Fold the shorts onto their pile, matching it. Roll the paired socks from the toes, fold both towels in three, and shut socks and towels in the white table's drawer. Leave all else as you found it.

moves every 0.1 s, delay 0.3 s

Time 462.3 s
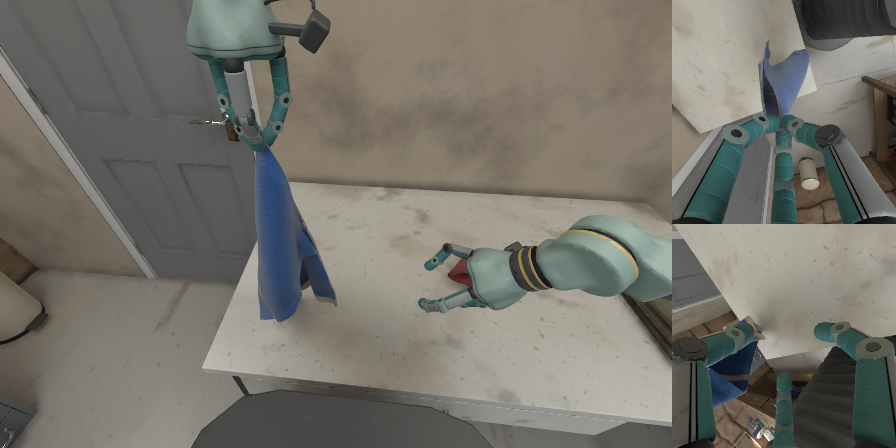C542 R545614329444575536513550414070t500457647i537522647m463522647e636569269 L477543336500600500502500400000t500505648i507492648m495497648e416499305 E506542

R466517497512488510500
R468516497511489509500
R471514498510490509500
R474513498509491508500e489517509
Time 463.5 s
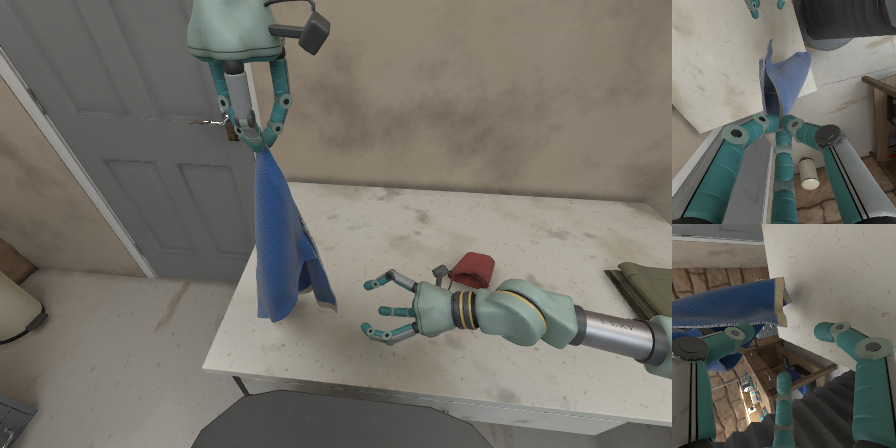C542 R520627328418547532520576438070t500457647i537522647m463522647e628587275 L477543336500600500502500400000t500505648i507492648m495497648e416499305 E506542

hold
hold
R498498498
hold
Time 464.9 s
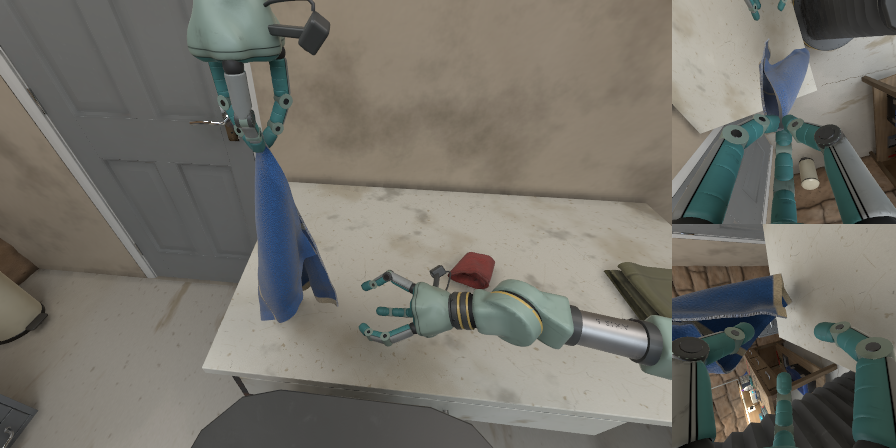C542 R519627328418547532520576438070t500457647i537522647m463522647e628587275 L477543336500600500502500400000t500505648i507492648m495497648e416499305 E506542

R483504507500504500500t500511497i486492496m514492496
R481505508500505500500t500504499i495497499m505498499
R480506508500505500500t500509498i489493497m511494497
R479506509501506500500t500495502i506504502m494503502
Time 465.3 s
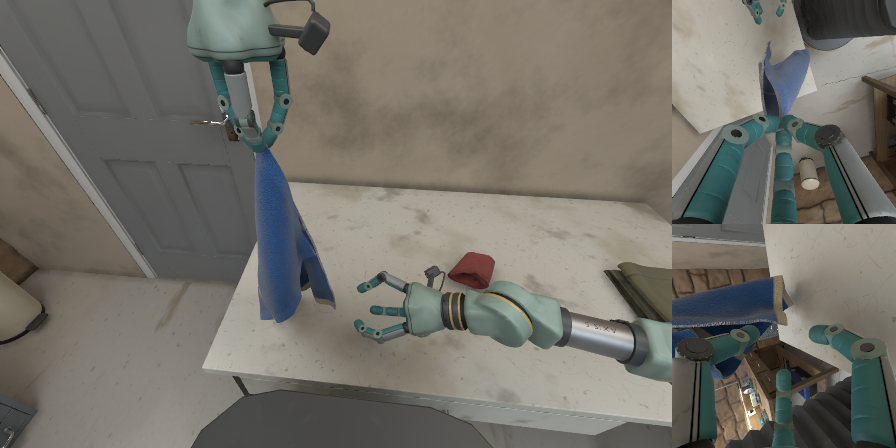C542 R516628330419547534518576438057t500464646i531518646m468518646e626590276 L477543336500600500502500400000t500505648i507492648m495497648e416499305 E506542

R478507510501506500500
R478507510500506500500i508505502
R479507509500505500500m497502501
R480506509500505500500
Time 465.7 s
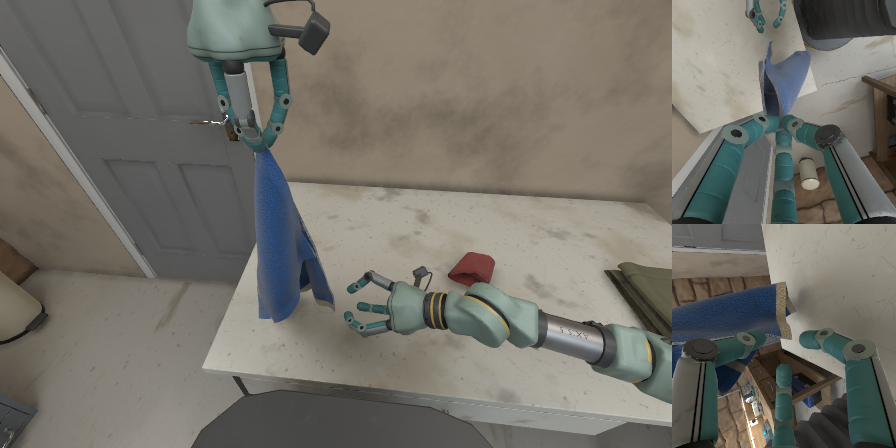C542 R510631333421547539514577437049t500466646i527516646m472516646e619600279 L477543336500600500502500400000t500505648i507492648m495497648e416499305 E506542

R482505507500505500500
R484504507e482514507
R487504505500504500500e485511506
R489502504
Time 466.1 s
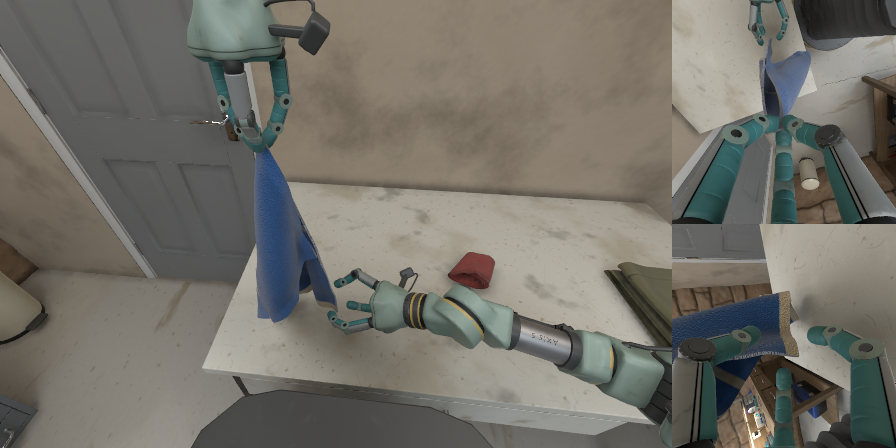C542 R504633337423547543511576436055t500464647i531518646m469518647e612607281 L477543336500600500502500400000t500505648i507492648m495497648e416499305 E506542

hold
R496500500
hold
hold
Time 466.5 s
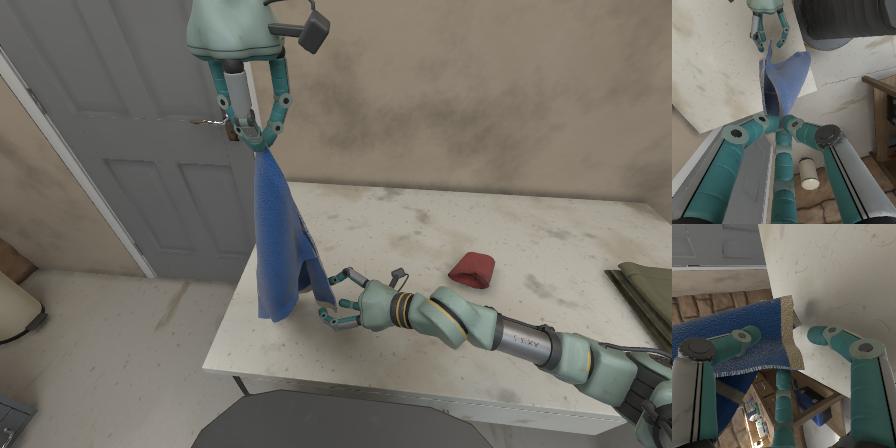C542 R500634338424547546509576436055t500464647i531518646m469518647e609609282 L477543336500600500502500400000t500505648i507492648m495497648e416499305 E506542

hold
hold
hold
hold
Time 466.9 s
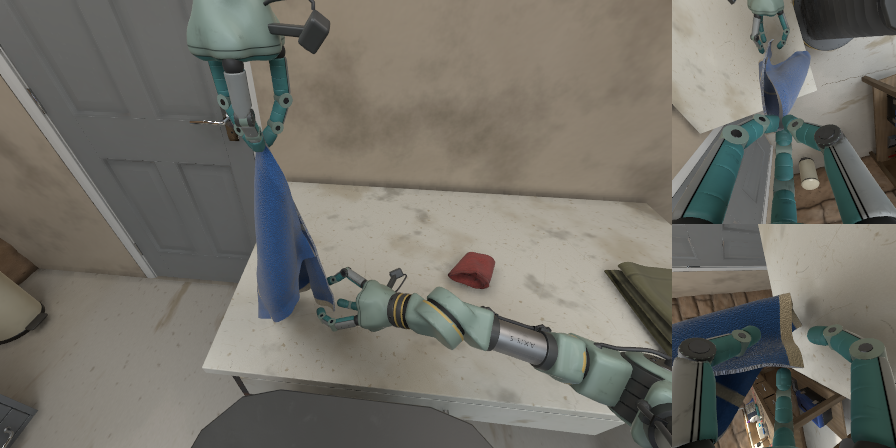C542 R500634338425547546509576436055t500464647i531518646m469518647e608610283 L477543336500600500502500400000t500505648i507492648m495497648e416499305 E506542

R501499499
hold
hold
hold
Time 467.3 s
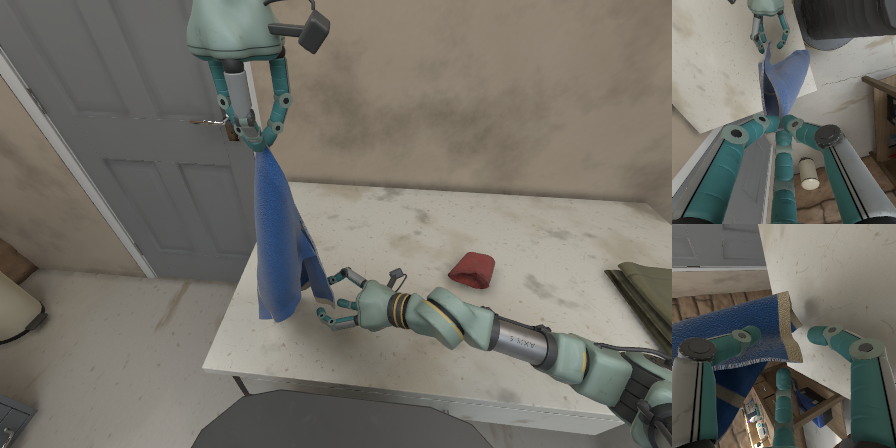C542 R500635338425547546509576436055t500464647i531518646m469518647e608610282 L477543336500600500502500400000t500505648i507492648m495497648e416499305 E506542

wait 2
Rt500505500i496497500m505498500
hold
Rt500505500m504497500
Rt500505500i496498500m504497500
Rt500505500i496498500m504497500
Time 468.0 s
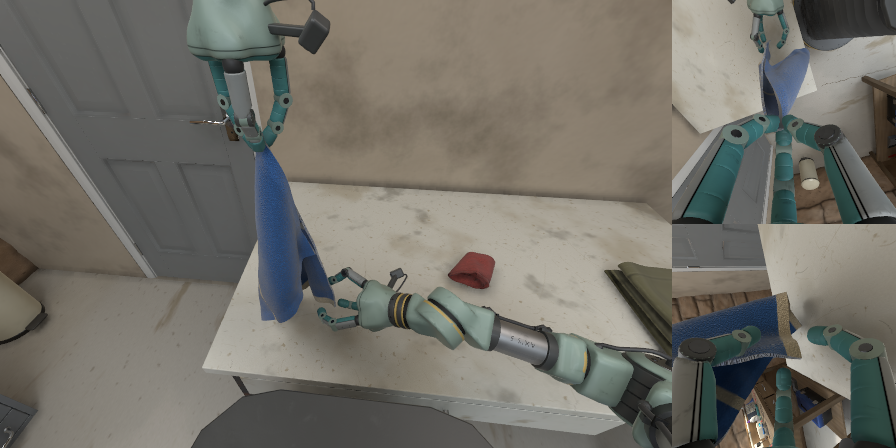C542 R500635338425547546509576436054t500465647i530518646m470517647e608610282 L477543336500600500502500400000t500505648i507492648m495497648e416499305 E506542

Rt500505500i496498500m505498500
Rt500505500i496498500m505498500
Rt500505500i496498500m505498500
Rt500505500i496498500m504497500
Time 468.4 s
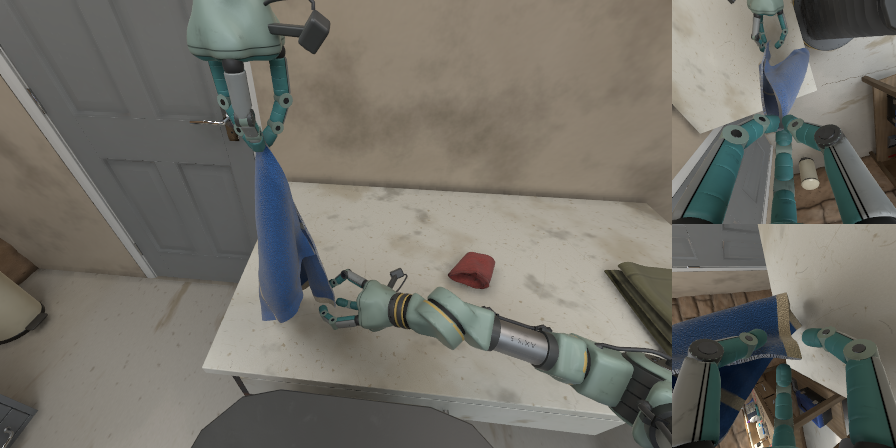C542 R500635338425547546509576436039t500473647i525514646m476514647e608610282 L477543336500600500502500400000t500505648i507492648m495497648e416499305 E506542

Rt500505500i496498500m504497500
Rt500505500i496498500m504497500
Rt500505500i496498500m505497500
Rt500505500i496497500m505497500
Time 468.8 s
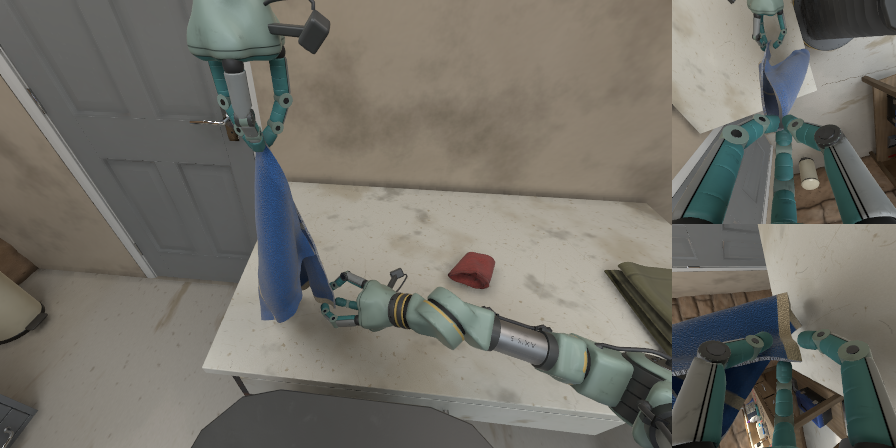C542 R500635338425547546509576436028t500479647i520512646m481511647e608610282 L477543336500600500502500400000t500505648i507492648m495497648e416499305 E506542

Rt500505500i496497500m505497500
Rt500505500i496497500m505497500
Rt500505500i496498500m505497500
Rt500505500i496498500m505497500
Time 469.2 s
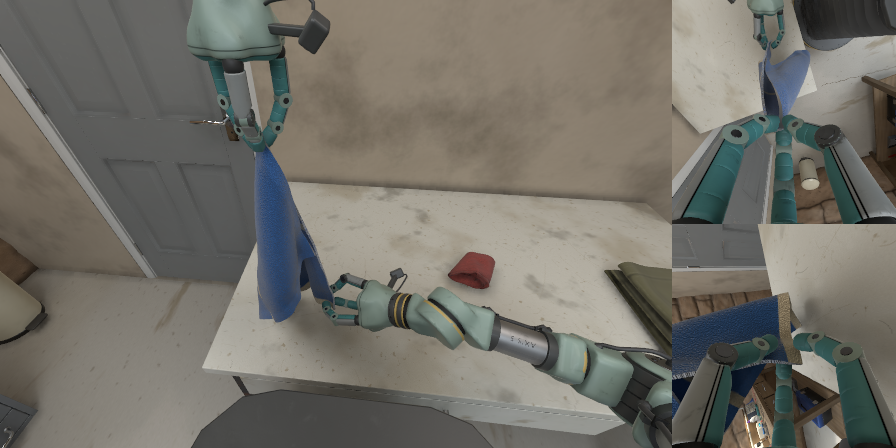C542 R500635338425547546509576436016t500486647i516509647m487508647e608610282 L477543336500600500502500400000t500505648i507492648m495497648e416499305 E506542

Rt500506500i495498500m506497500
Rt500507499i495497500m506496499
Rt500508498i495497499m503498498
Rt500504498i493496499
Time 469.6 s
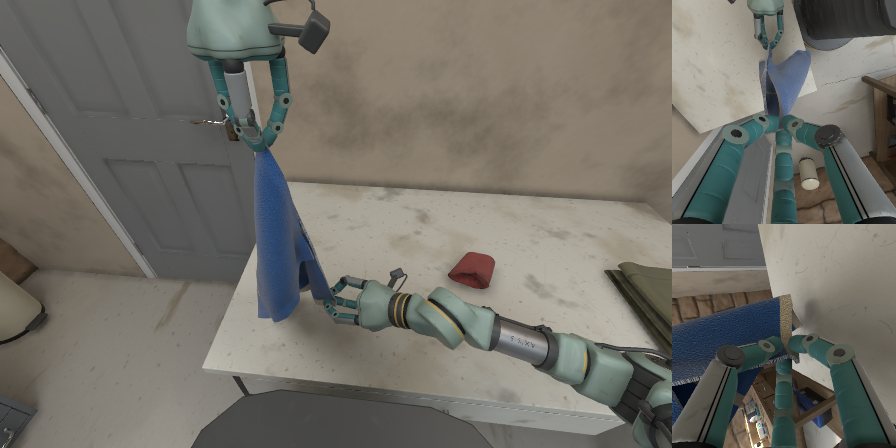C542 R500635338425547546509576436007t500490648i512507647m490506648e608610282 L477543336500600500502500400000t500505648i507492648m495497648e416499305 E506542

hold
Ri492495498
Ri491495498
Rt500504498i494497497m504496498
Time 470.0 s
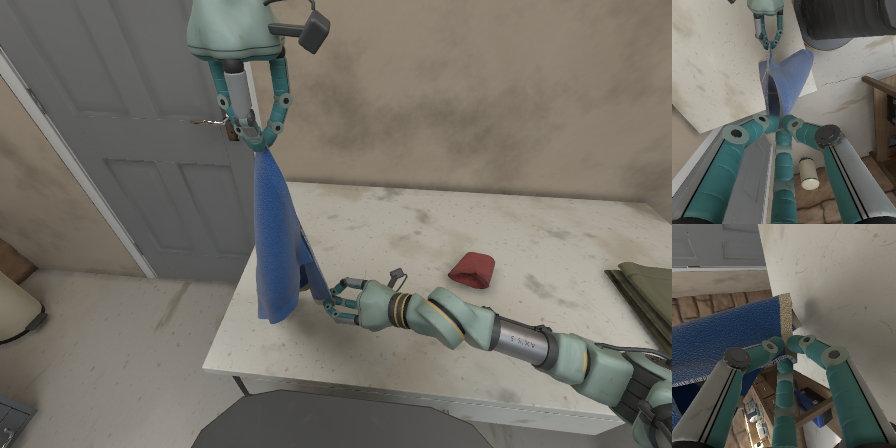C542 R500635338425547546509576436005t500492648i510506649m490507649e608610282 L477543336500600500502500400000t500505648i507492648m495497648e416499305 E506542

Rt500514492i482490488m518489489
Rt500524485i471484476m530483478
Rt500530479i465480466m536479468
Ri466481467
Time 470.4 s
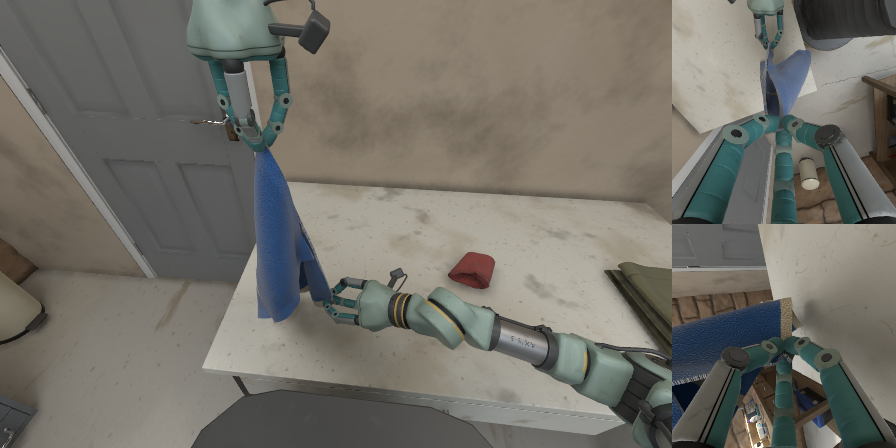C542 R500635338425547546509576436003t500492648i507504649m489506648e608610282 L477543336500600500502500400000t500505648i507492648m495497648e416499305 E506542

hold
Ri467482469
hold
hold
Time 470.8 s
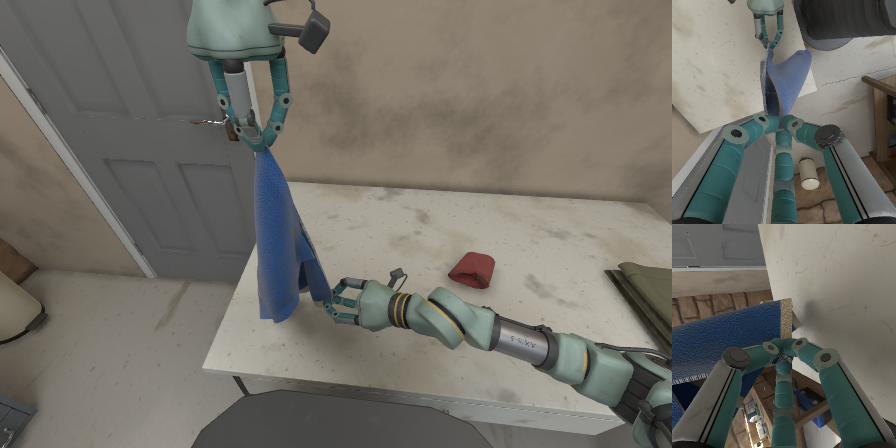C542 R500635338425547546509576436000t500494647i505502647m490506648e608610282 L477543336500600500502500400000t500505648i507492648m495497648e416499305 E506542

Ri467482468
hold
hold
hold
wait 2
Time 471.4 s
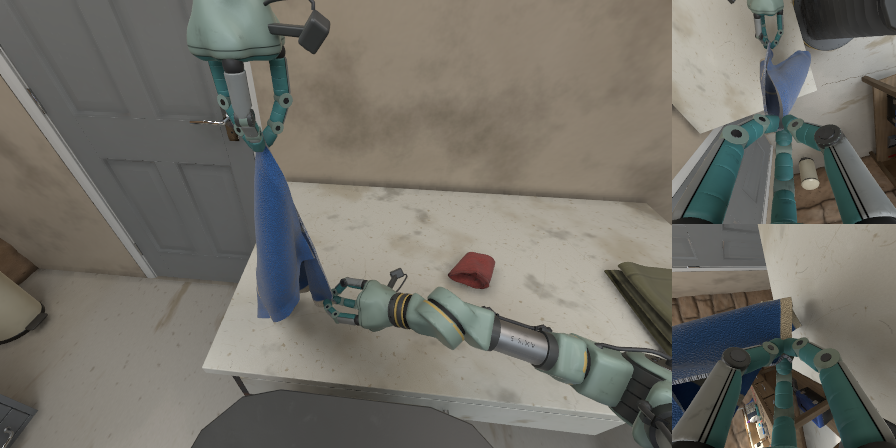C542 R500635338425547546509576436000t500493647i505502647m490506648e608610282 L477543336500600500502500400000t500505648i507492648m495497648e416499305 E506542

hold
R505496499 L499499499
R512494499499499498500 L499500499500500499500
R520490500499499497500 L498501500500499498500
R526487499498498496500 L498502500500498497500
R531484499497497495500 L498503501500498497500
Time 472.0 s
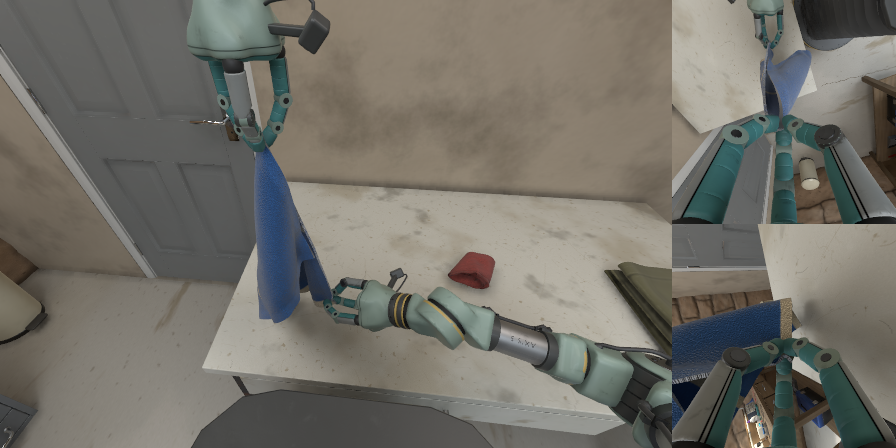C542 R500635338425547546509576436000t500493647i505502647m490506648e608609282 L477543336500600500502500400000t500505648i507492648m495497648e416499305 E506542

R534483499496497495500e527458502 L498504502500498497500
R536481500496496494500 L497504502500498496500
R537480501496496494500 L497505502501498496500
R537479501496496494500 L496505502501498496500
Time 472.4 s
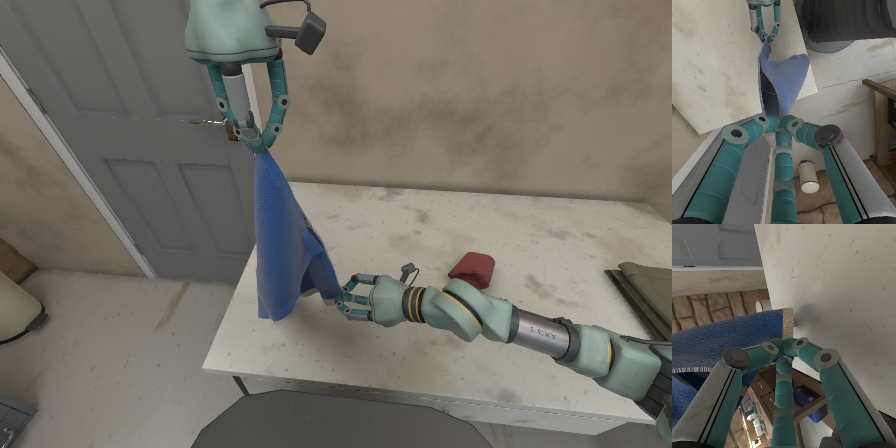C542 R509631338426551543513574435000t500494647i505502647m490506648e617599282 L477544337503600499504499400000t500505648i507492648m495497648e414501305 E506542

R535479501496497494500 L496506503500497496500
R534479501496497494500 L495506503500498496500
R532479501496497493500 L496507504500498496500
R532478502496496493500 L495508504500498496500
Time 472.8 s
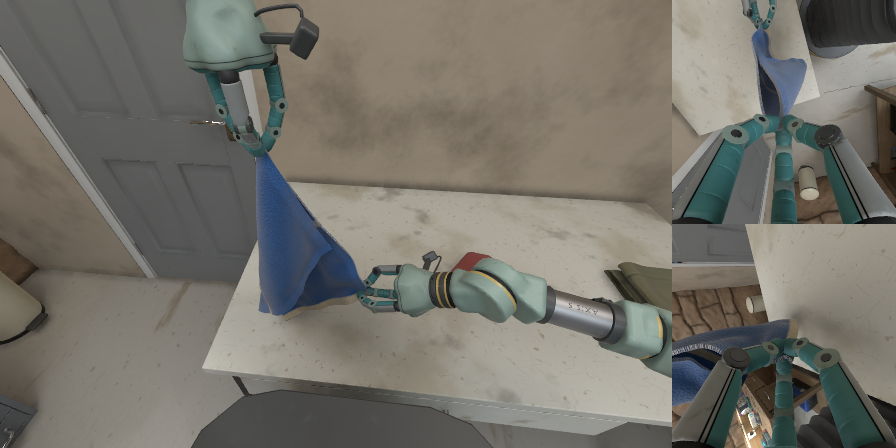C542 R520626339428558538521570432000t500494647i505502647m490506648e624586281 L476546338506600500506499400000t500505648i507492648m495497648e411504306 E506542

R530477502496496493500 L495510505500497496500
R530476503496496493500 L494511505500497496500
R529475503496496493500 L493511506500497496500
R528475504496496493500 L493512506500498496500
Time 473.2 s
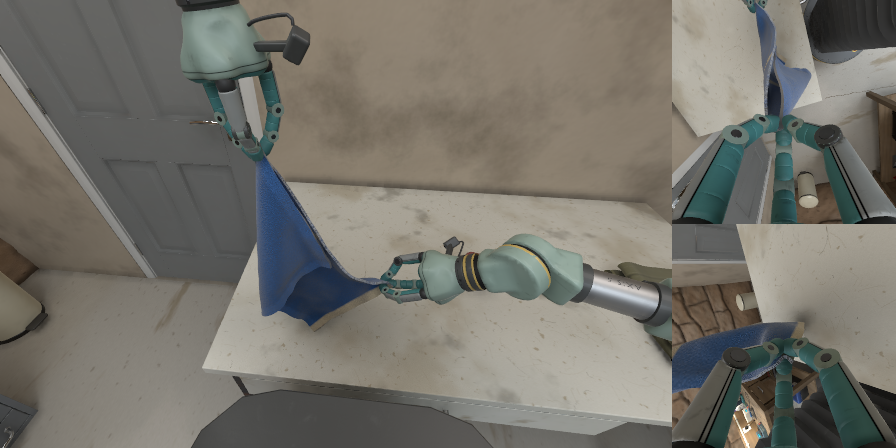C542 R530620339431564533528566430000t500494647i505502647m490506648e629576279 L475548339511599500508499400000t500505648i507492648m495497648e408507307 E506542

R526474504496496494500 L493512507500498495500
R524474504496496494500 L493513507500498495500
R523473505496496493500 L493513507500497495500
R521472505496496493500 L493513507500497496500t500471479
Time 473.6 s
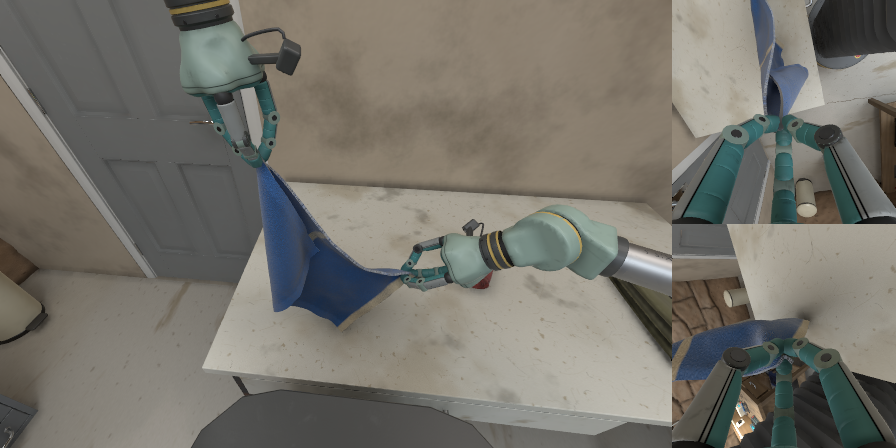C542 R539614340434570528534561429000t500494647i505502647m490506648e631570278 L474552341514599500511498401000t500505648i507492648m495497648e405510308 E506542

R521471505495496493500 L493514507500497496500
R519471505495496493500e496475508 L493514508500498496500
R518471506496496493500e494474509 L493514508501498496500
R515471506496497493500 L492514508500497496500
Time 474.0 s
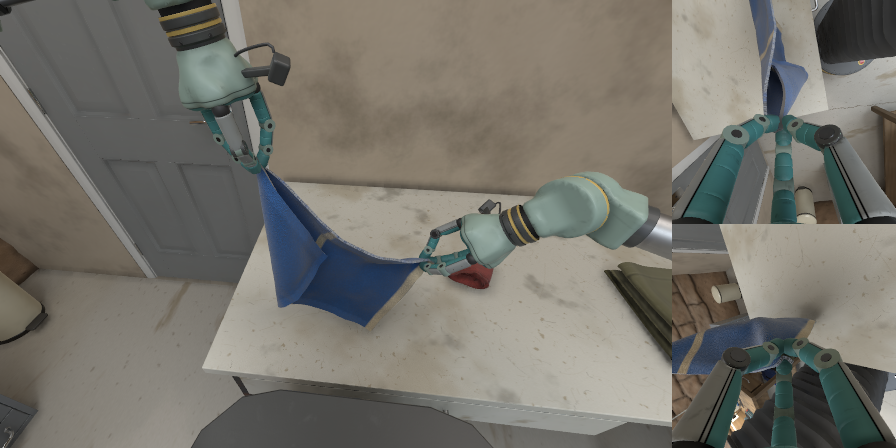C542 R547605342438576522542555428000t500494647i505502647m490506648e632562278 L472557344520598500514497401000t500505647i507492648m495497648e401516308 E506542

R512471506496497494500 L492515508500497496500
R509471506496497494500 L492515508500497496500
R506470506496496494500 L492515508500498496500
R505470507496496493500 L492516508500498496500
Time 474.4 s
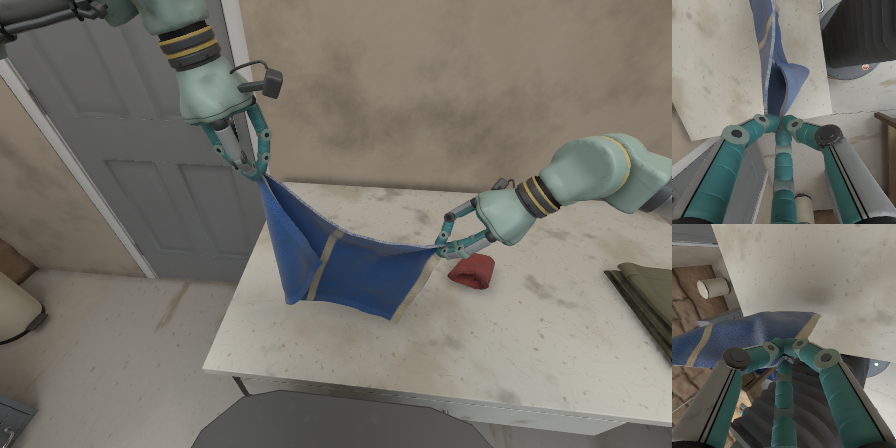C542 R553597344443581515549548427000t500494647i505502647m490506648e631554280 L470561347524597501516497401000t500505647i507492648m495497648e397520309 E506542

R505469507496496493500 L492516509500498496500
R504469507496497493500 L492516509500497496500
R503469507496497493500 L492516509501497496500
R503471506497497494500 L492515508501497496500
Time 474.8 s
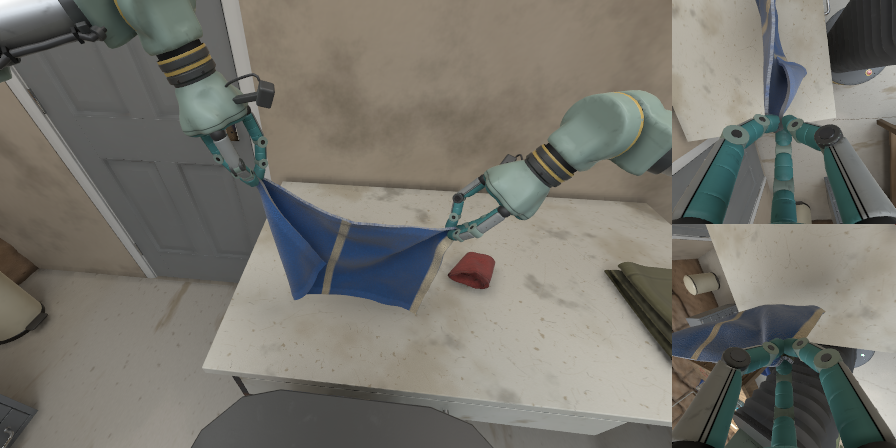C542 R555589346447584510553542427000t500494647i505502647m490506648e628549283 L468566350527596501519496402000t500505647i507492648m495497648e395524309 E506542

R502474506497497494500 L493514507
R502479504 L495511505500499497500
R501483503498498497500 L496508504500499498500
R501489501
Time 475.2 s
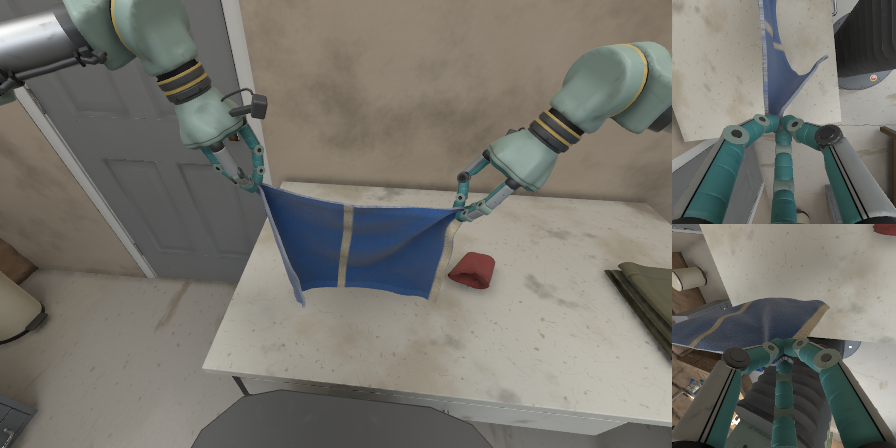C542 R557580348454589504559534427000t500494647i505502647m490506648e622540288 L465572353532595502521495402000t500505647i507492648m495497648e392529308 E506542

L499501501
hold
hold
hold
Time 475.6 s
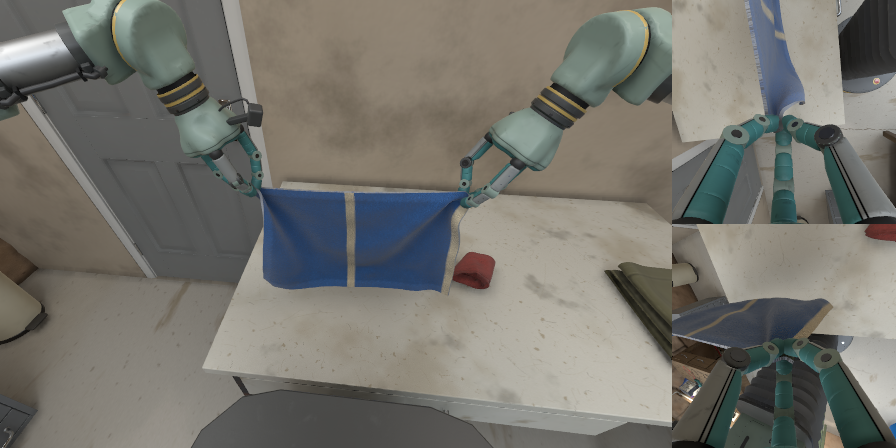C542 R557575349457590502562531428000t500494647i505502647m490506648e620537290 L464574355534594502522495403000t500505647i507492648m495497648e391531308 E506542

hold
hold
L501499498
hold
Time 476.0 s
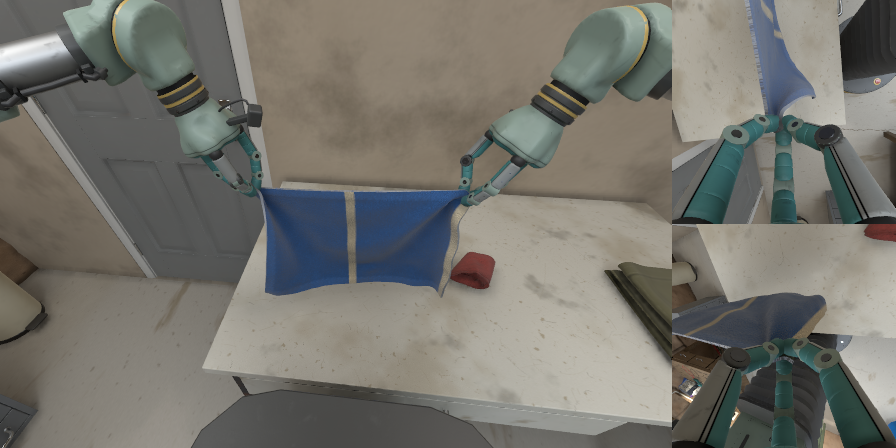C542 R557575349457590502562531428000t500494647i505502647m490506648e620536290 L464575355534594503522495403000t500505647i507492648m495497648e391531308 E506542

hold
hold
hold
hold
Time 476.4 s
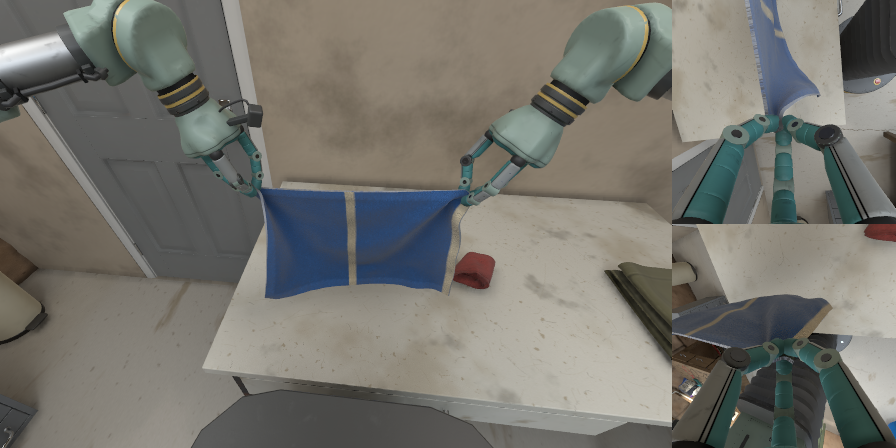C542 R557575350457590502562531428000t500494647i505502647m490506648e620536290 L464575355534594503522495403000t500505647i507492648m495497648e391531309 E506542

hold
hold
hold
hold
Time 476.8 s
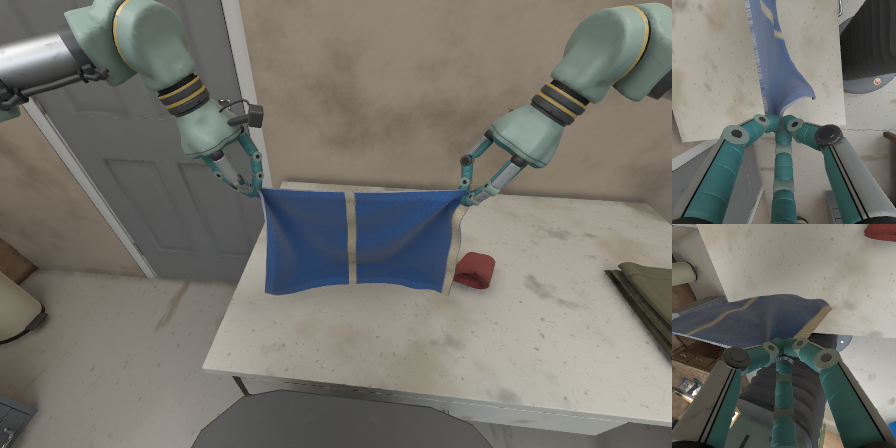C542 R557575350457590502562531428000t500494647i505502647m490506648e620536290 L464575355534594503522495403000t500505647i507492648m495497648e391531309 E506542

hold
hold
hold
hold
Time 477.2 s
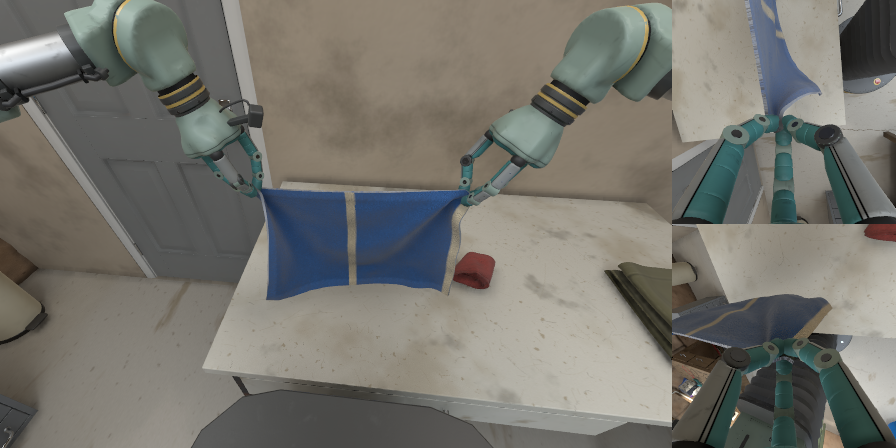C542 R557575350457590502562531428000t500494647i505502647m490506648e620536290 L464575355534594503522495403000t500505647i507492648m495497648e391531309 E506542

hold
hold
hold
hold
